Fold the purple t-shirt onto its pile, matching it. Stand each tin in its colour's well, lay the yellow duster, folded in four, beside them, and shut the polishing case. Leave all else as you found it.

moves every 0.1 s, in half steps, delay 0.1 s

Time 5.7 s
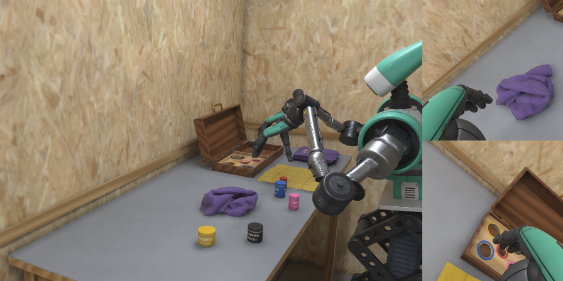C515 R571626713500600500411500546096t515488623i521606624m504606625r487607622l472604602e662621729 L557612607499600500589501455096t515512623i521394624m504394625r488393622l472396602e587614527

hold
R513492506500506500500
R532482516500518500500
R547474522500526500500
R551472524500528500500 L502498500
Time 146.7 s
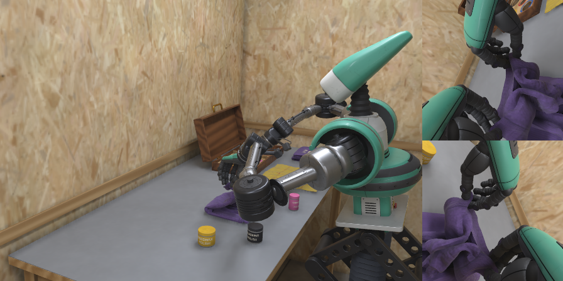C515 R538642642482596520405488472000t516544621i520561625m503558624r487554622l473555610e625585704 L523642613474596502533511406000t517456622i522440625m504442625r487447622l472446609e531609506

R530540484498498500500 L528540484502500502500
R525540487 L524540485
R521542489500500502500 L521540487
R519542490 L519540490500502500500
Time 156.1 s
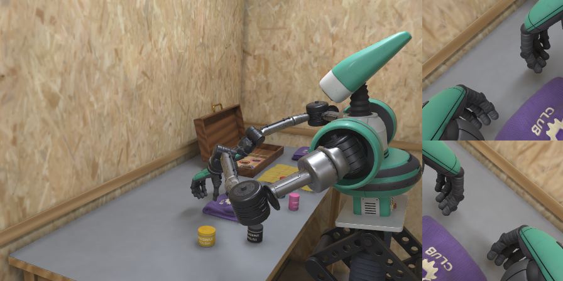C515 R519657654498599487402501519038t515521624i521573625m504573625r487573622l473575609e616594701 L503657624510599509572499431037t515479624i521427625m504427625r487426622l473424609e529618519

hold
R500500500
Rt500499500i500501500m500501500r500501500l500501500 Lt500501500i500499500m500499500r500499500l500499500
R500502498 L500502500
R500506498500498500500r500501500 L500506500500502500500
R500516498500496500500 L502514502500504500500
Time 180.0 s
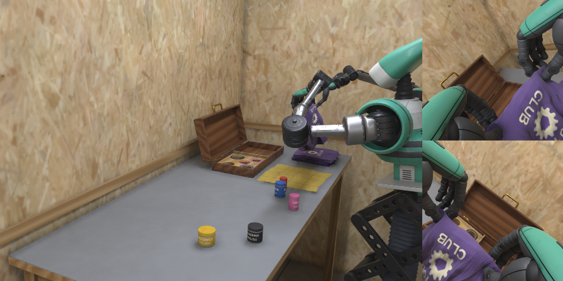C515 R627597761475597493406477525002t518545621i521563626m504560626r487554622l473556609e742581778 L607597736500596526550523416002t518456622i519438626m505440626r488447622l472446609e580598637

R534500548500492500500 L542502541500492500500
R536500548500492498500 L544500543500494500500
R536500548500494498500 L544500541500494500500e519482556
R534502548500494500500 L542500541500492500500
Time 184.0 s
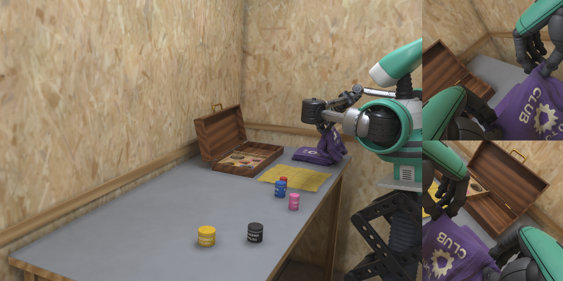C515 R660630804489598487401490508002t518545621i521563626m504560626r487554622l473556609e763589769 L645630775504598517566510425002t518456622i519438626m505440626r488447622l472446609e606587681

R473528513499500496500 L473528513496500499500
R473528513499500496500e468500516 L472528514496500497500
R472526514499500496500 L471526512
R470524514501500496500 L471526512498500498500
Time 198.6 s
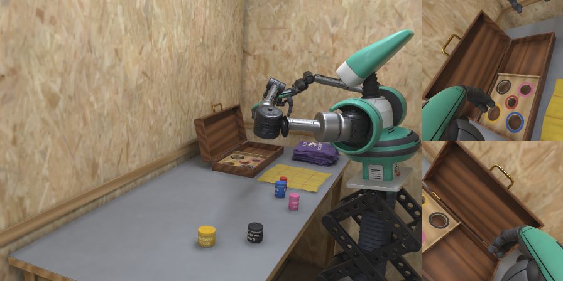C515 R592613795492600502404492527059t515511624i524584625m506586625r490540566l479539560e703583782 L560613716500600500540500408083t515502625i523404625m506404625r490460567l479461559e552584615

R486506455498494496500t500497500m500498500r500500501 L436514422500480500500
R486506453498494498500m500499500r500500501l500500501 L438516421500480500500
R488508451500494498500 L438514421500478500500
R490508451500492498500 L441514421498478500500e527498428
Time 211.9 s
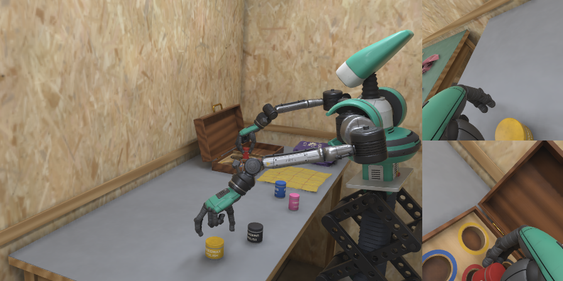C515 R546651753500600501402500520020t515527624i524558625m506566625r490543556l478542551e651592774 L508651546500600500596500527083t515502625i523404625m506404625r490460566l479460560e614584547

R500502500
R498504502
R496506501e494496497
R496508499
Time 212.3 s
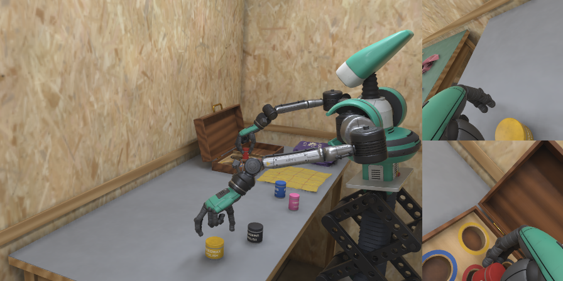C515 R546652753500600500402500520020t515527624i524558625m506566625r490543556l478542551e651592774 L508651546500600500596500527083t515502625i523404625m506404625r490460566l479460560e614584547

R496506499
R498508500
R500508500
R502508500
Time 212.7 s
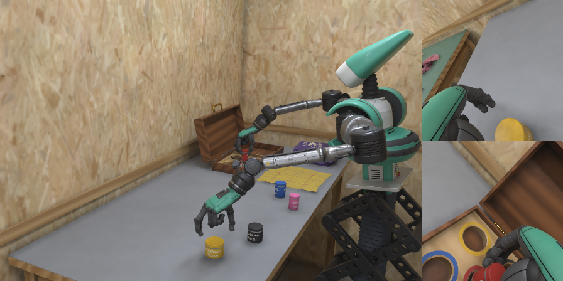C515 R545654753500600500402500520020t515527624i524558625m506566625r490543556l478542551e650592774 L508651546500600500596500527083t515502625i523404625m506404625r490460566l479460560e614584547

R500508500
R500508500
R500508500
R502508500
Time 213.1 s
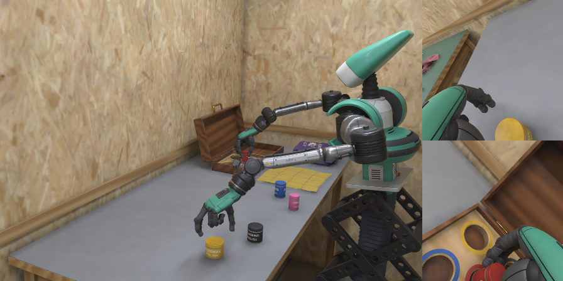C515 R545656753500600500402500520020t515527624i524558625m506566625r490543556l478542551e650593774 L508651546500600500596500527083t515502625i523404625m506404625r490460566l479460560e614584547

R500508500
R500508500
R500508500
R502508500
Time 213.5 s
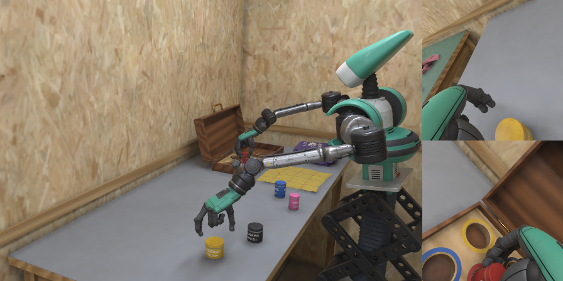C515 R545658753500600500402500520020t515527624i524558625m506566625r490543556l478542551e650594773 L508651546500600500596500527083t515502625i523404625m506404625r490460566l479460560e614584547

R502508500
R500508500
R500508500
R500508500
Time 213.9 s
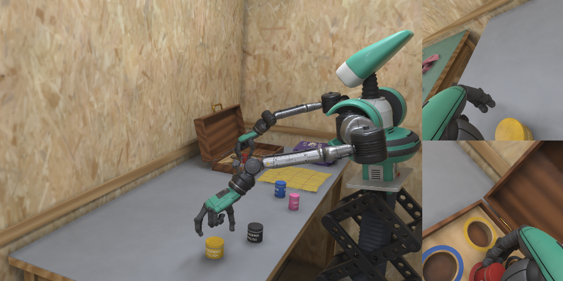C515 R545660753500600500402500520020t515527624i524558625m506566625r490543556l478542551e650595773 L508651546500600500596500527083t515502625i523404625m506404625r490460566l479460560e614584547

R500508500
R500508500t500516495i499496499
R500508500
R500500500t501520494i499495498m500488495
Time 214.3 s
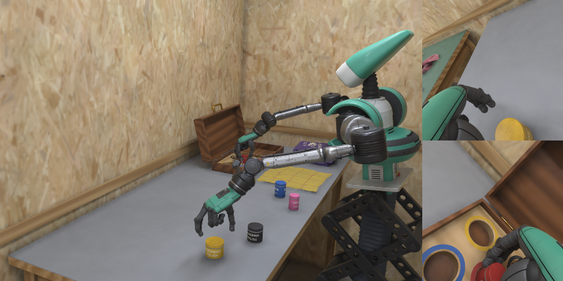C515 R545661753499600500402500520020t515527624i524558625m506566625r490543556l478542551e649596773 L508651546500600500596500527083t515502625i523404625m506404625r490460566l479460560e614584547

Rt501521494i499494498m500487495
hold
Rt501521493
hold
hold
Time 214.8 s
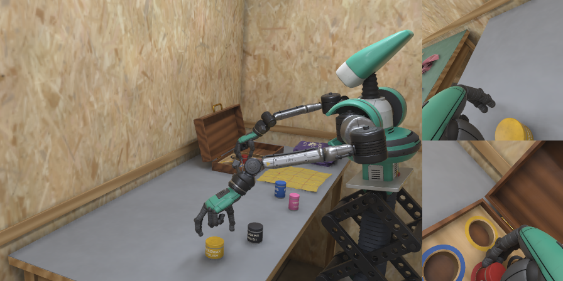C515 R545661753500600500402500520020t515527624i524558625m506566625r490543556l478542551e649596773 L508651546500600500596500527083t515502625i523404625m506404625r490460566l479460560e614584547

Rt501519494i498495498m500488495
Rt500508498i499498499m500494498
Rt500499500i501500500m499500500
Rt500499500i501501500m500501500
Rt500499500i500502500m500502500
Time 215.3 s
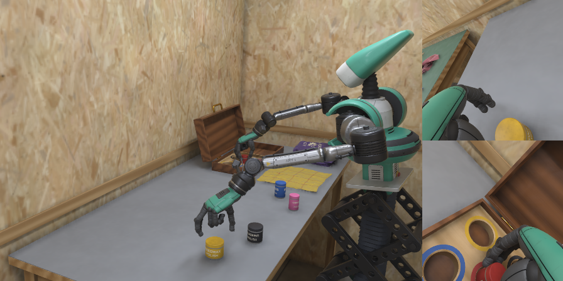C515 R545661753500600500402500520022t515526624i524558625m506567625r490543556l478542551e649596773 L508651546500600500596500527083t515502625i523404625m506404625r490460566l479460560e614584547

Rt500499500i500503500m500502500
Rt500497500i500504500m500504500
Rt500490500i500515500m500509500r500499502l500498504
Rt500490500i499516500m500509500r500498506l500499503
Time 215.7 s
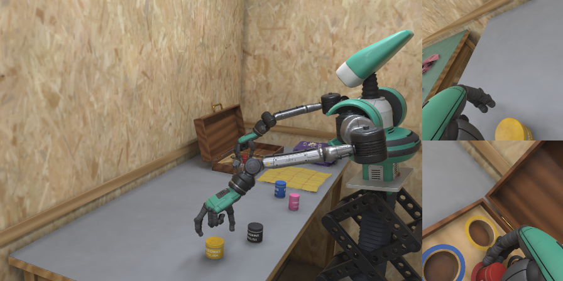C515 R545661753500600500402500520026t515524624i525561625m506570625r490543556l478542551e649596773 L508651546500600500596500527083t515502625i523404625m506404625r490460566l479460560e614584547

Rt500494500m500505500r500499504l501498506
hold
Rr500500502l500500503
Rl500500502
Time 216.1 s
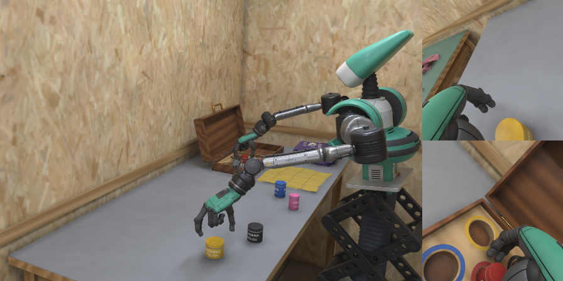C515 R545661753500600500402500520047t515516624i524577625m506578625r490541561l478540555e649596773 L508651546500600500596500527083t515502625i523404625m506404625r490460566l479460560e614584547

Rr500500502
Rr500500502
Rr500500502l501500501
Rr500500502l501500501
hold
Rr500499501
R502492500r500499501
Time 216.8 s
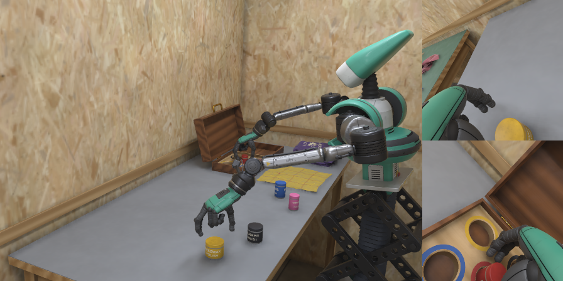C515 R545661753500600500402500520047t515516624i524577625m506577625r490541565l479539559e649596773 L508651546500600500596500527083t515502625i523404625m506404625r490460566l479460560e614584547

R502484500
R501468496500498500500
R503456490t500499500i500502500m500502500
R507448477500494500500t500493500i500507500m500507500
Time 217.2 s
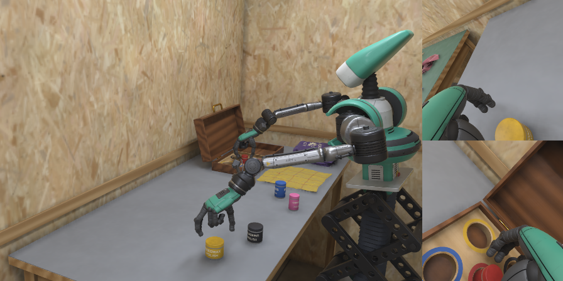C515 R545658753500600500402500520047t515516624i524577625m506577625r490540566l479539559e650595773 L508651546500600500596500527083t515502625i523404625m506404625r490460566l479460560e614584547

R513450462500490500500t500488500i500512500m500512500
R521458445500486500500
R526464434500484498500e502478502
R527472428500482498500e500480500
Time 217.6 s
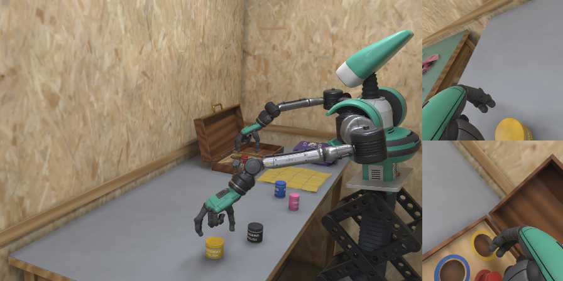C515 R548647744499600500401499512069t515505624i524589625m506589625r490540566l479539559e651591774 L508651546500600500596500527083t515502625i523404625m506404625r490460566l479460560e614584547

R527474424500482500500e498482498
R528476422500480500500
R530476422500480500500
R530480422500482498500
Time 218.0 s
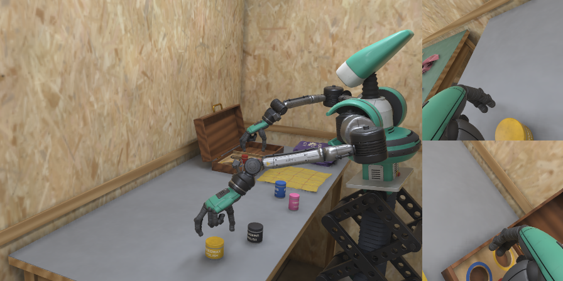C515 R554642728500600500400500499071t515504624i524589625m506589625r490540566l479539559e651587774 L508651546500600500596500527083t515502625i523404625m506404625r490460566l479460560e614584547

R528486422500482498500
R528492420500482500500
R528498420500482500500e480494486
R528500420500482498500e478494487
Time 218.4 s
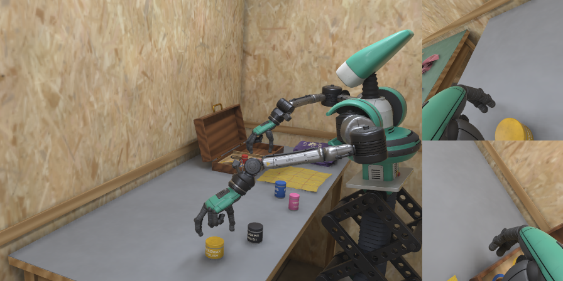C515 R560639711500600501401500486071t515504624i524589625m506589625r490540566l479539559e648586773 L508651546500600500596500527083t515502625i523404625m506404625r490460566l479460560e614584547

R528502418500482498500e471496479
R528504418498484500500e473502481
R528502420498484500500
R528506420500484500500
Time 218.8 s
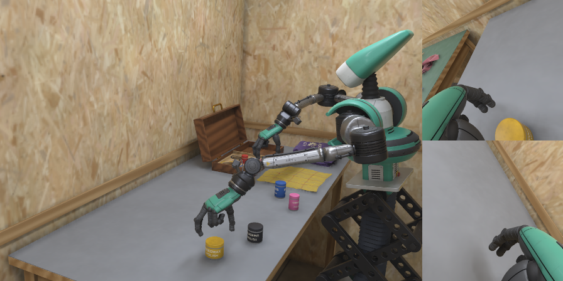C515 R565640695500600500403500474071t515504624i524589625m506589625r490540566l479539559e643585769 L508651546500600500596500527083t515502625i523404625m506404625r490460566l479460560e614584547

R528506418500482500500
R528512420500482500500
R529516424500482500500e468506468
R528522432500484500500e472506471
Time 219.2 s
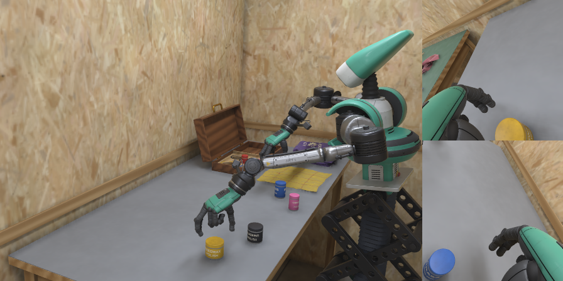C515 R571642678500600501408501462071t515504624i524589625m506589625r490540566l479539559e636587763 L508651546500600500596500527083t515502625i523404625m506404625r490460566l479460560e614584547

R525524442498486500500
R521524457498488500500
R513518474500492500500
R506508487500496500500
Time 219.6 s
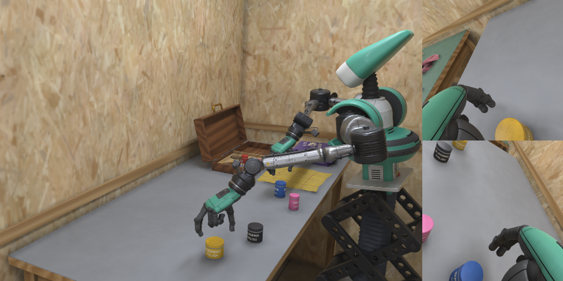C515 R576647667500600500412500453071t515504624i524589625m506589625r490540566l479539559e631589758 L508651546500600500596500527083t515502625i523404625m506404625r490460566l479460560e614584547

R501502496
hold
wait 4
R502500502
hold
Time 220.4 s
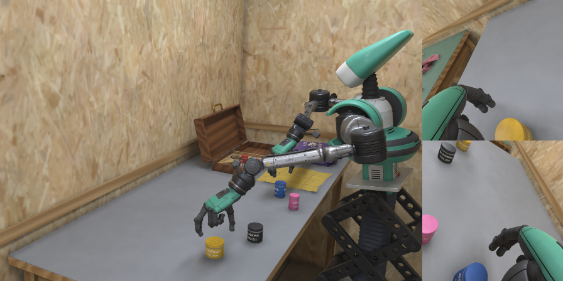C515 R576647666500600500412500452071t515504624i524589625m506589625r490540566l479539559e630589757 L508651546500600500596500527083t515502625i523404625m506404625r490460566l479460560e614584547

hold
hold
R500502500t500504500i500496500m500496500
R500508498t500507501m500498500
R500516498t500504500
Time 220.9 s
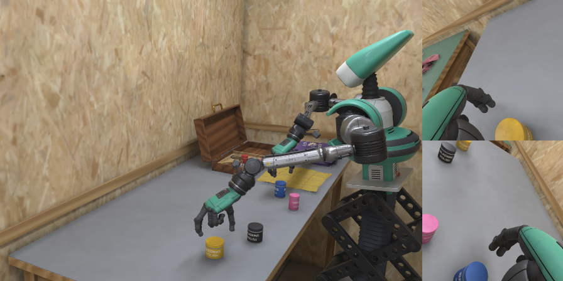C515 R576648666500600500412500452070t515504624i524589625m506589625r490540566l479539559e630590757 L508651546500600500596500527083t515502625i523404625m506404625r490460566l479460560e614584547

R500522498t500501500m500498500
R500530498
R502534498
R502538498
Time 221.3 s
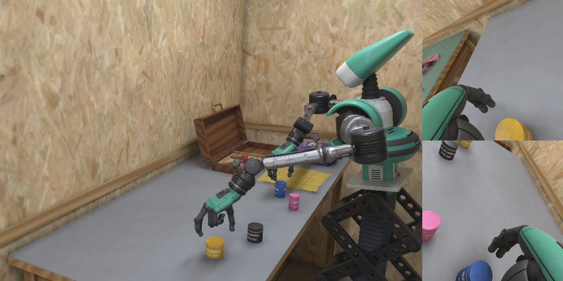C515 R576651666500600501412500452063t515508624i524586625m506586625r490540566l479539559e630592756 L508651546500600500596500527083t515502625i523404625m506404625r490460566l479460560e614584547

R500538500e498514496
R500534500
R500526500
R500516500
